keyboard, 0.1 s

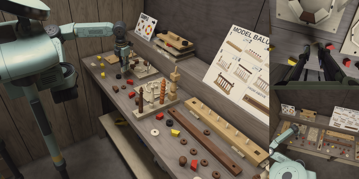R -67 677 1109, 5 100 4, 70 -1 -71, 23. Base. Camera 763, 0 61 79, 100 0 0

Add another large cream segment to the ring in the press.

> d20 w14 q4 x23
